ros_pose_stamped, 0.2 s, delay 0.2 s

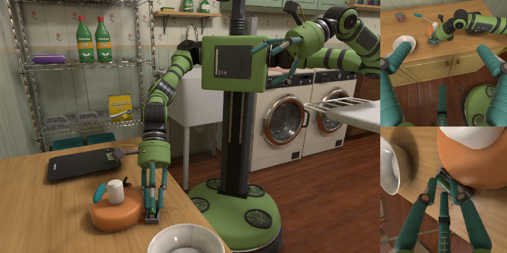R 737 -64 34, 60 24 -76, -3 -95 -32, 25. L 508 150 346, 49 -74 -45, -61 -67 42, 102. Camera 1182 191 400, -89 -32 -32, -34 94 -1
right_pose: {position: {x: 0.7365, y: -0.0643, z: 0.0338}, orientation: {x: -0.937, y: 0.065, z: -0.308, w: 0.150}}
right_gripper: {position: 0.0250}
left_pose: {position: {x: 0.5078, y: 0.1505, z: 0.3456}, orientation: {x: 0.827, y: -0.206, z: 0.386, w: 0.351}}
left_gripper: {position: 0.1020}

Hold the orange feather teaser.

right_pose: {position: {x: 0.7309, y: -0.0554, z: 0.0517}, orientation: {x: -0.939, y: 0.066, z: -0.305, w: 0.148}}
right_gripper: {position: 0.0253}
left_pose: {position: {x: 0.5082, y: 0.1502, z: 0.3455}, orientation: {x: 0.827, y: -0.206, z: 0.386, w: 0.351}}
